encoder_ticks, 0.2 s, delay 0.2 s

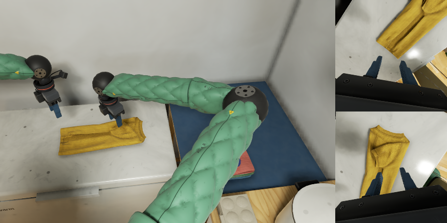R joints 95 41 -107 106 -94 78 -65, 766 -164 137, 4 -6 -100, -77 -64 0, 46. L joints 107 30 -118 99 -74 70 12, 779 75 183, -7 -2 -100, -77 -64 7, 47. Torso joints 746. Camera 48 -334 945, 69 -5 -73, -4 -100 3
3128,2516,835,3253,974,2934,1312,46,3261,2391,711,3179,1204,2845,2185,47,746

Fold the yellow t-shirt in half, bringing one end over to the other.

3137,2492,813,3315,939,2926,1218,46,3259,2389,689,3148,1240,2829,2325,47,746
